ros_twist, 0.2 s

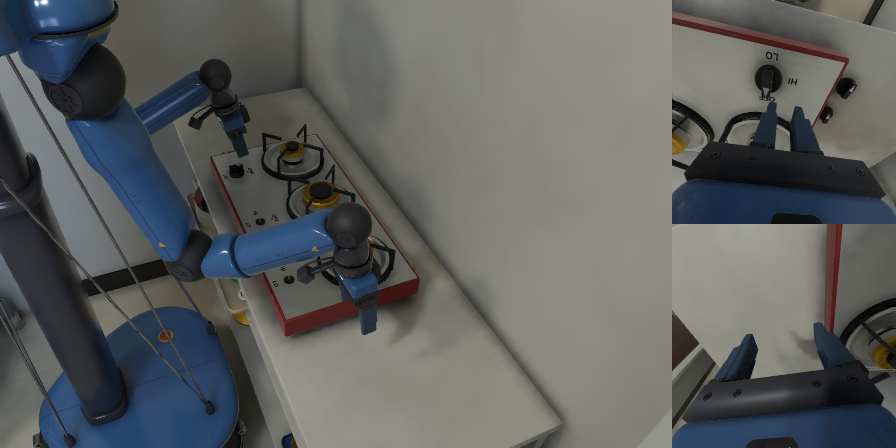R 442 -446 147, 11 -6 -99, 0 100 -6, 80. L 391 169 128, 19 0 -98, -1 100 0, 23. Base. Camera 102 -1039 1007, 32 66 -68, 92 -40 4

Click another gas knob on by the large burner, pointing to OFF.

right_twist: {linear: {x: 0.000, y: 0.000, z: 0.000}, angular: {x: 0.00, y: 0.00, z: 0.00}}
right_gripper: {position: 0.080}
left_twist: {linear: {x: 0.115, y: 0.184, z: -0.024}, angular: {x: -0.02, y: 0.35, z: 0.08}}
left_gripper: {position: 0.027}
cmd_vel: {linear: {x: 0.000, y: 0.000}, angular: {z: 0.00}}
